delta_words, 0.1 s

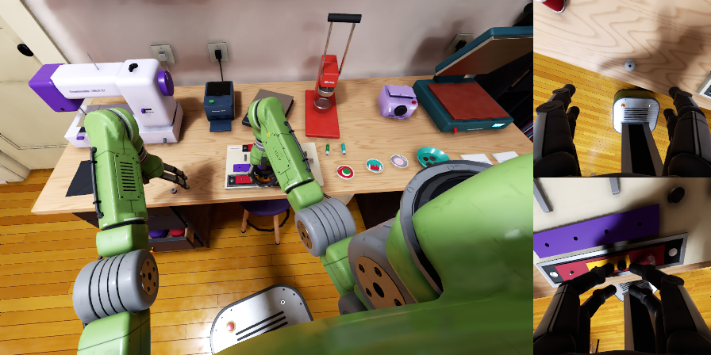R -5 633 410, -2 99 -14, 99 0 -13, 19, tips 18 -18 146, 18 18 147, -18 17 146, -18 -17 147. L -323 584 340, 0 100 0, 93 0 37, 126, tips 18 74 147, 18 -74 147, -18 -74 147, -18 74 147. Camera 678, 0 84 55, 100 0 0

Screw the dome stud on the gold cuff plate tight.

R right 4 down 3 ccw 12 close 1t500500500i500500500m500500500r500500500 L right 0
